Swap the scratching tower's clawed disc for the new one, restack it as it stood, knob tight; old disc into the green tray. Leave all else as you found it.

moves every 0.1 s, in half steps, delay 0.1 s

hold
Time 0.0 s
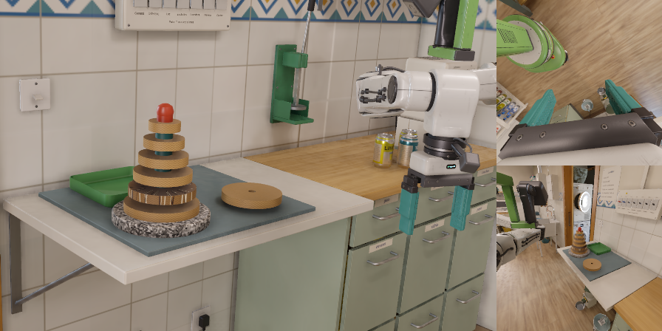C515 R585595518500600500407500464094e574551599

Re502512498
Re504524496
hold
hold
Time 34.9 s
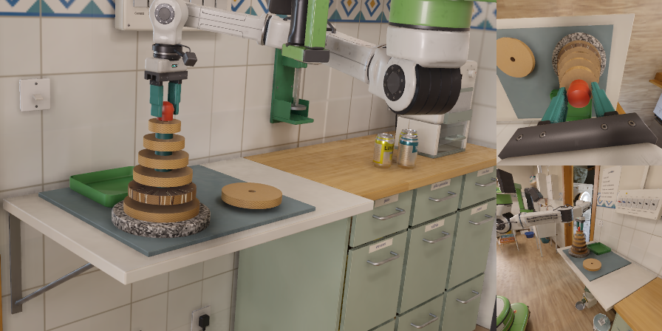C515 R456577639500600500452500412050e538528634

hold
hold
hold
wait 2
R501498498500546500500
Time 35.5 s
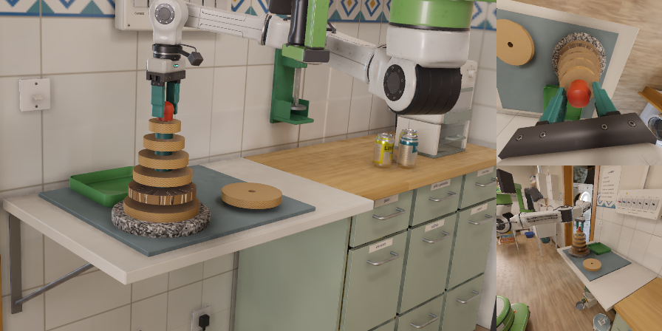C515 R456578639500600500457500410049e538528634

R501498498500590500500
R500500500500610500500
R500500500500612500500e498508499
R502500501500612500500
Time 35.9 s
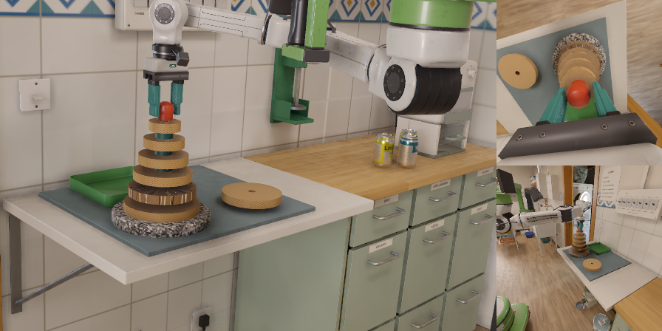C515 R456578639500600500412500452049e538528634

R500500500500612500500
R500498500500612500500
R501498498499612502500
R502498499499612502500
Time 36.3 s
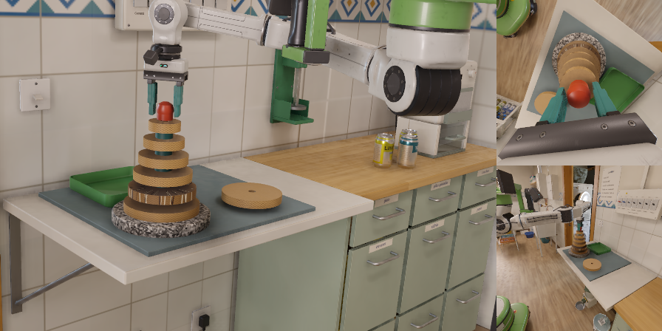C515 R456578639500600500405500531049e538528634

R502500501500610500500
R500500500500610500500
R500498500500612500500
R500498500500612500500
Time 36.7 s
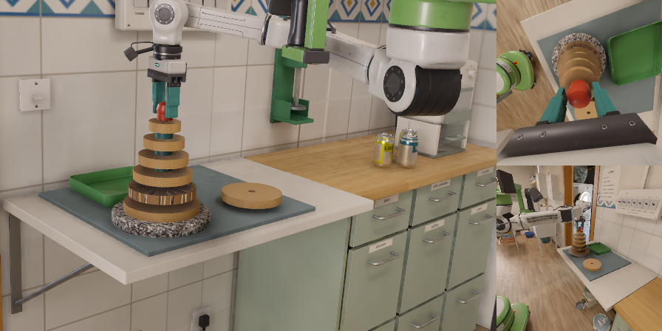C515 R456578639500600500457500590049e538528634

R500500500500612500500
R501500498499612502500
R501498498499612502500
R500498500500612500500
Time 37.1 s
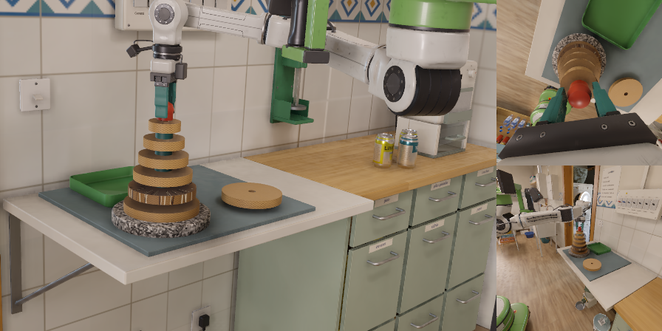C515 R456578639500600500526500596049e538527634

R500500500500612500500
R500500500500612500500
R502498501500612500482
R500498500500610500500
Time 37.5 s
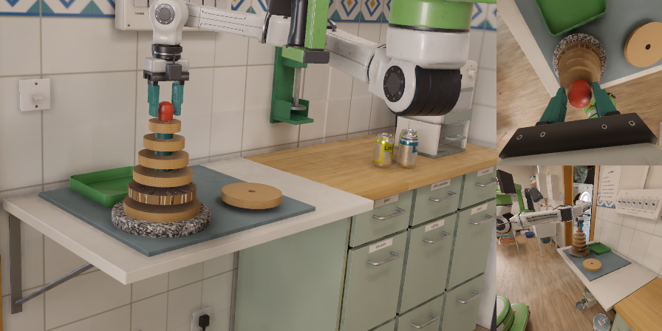C515 R456578639500600500593500538049e538526633

R501500498500604500500e500506500
R501500498500566500500
R500500500500518500500
R500498500500460500500
